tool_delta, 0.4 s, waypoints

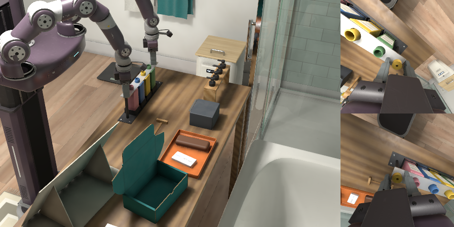R -207 1175 1715, 0 100 0, -18 0 98, 39. L -91 1174 2000, 1 100 0, -8 0 100, 40. Base. Camera 2145, 0 60 80, 100 0 0

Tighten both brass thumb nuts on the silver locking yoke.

R499501500500500505473 L500500501500500504473 B500500500
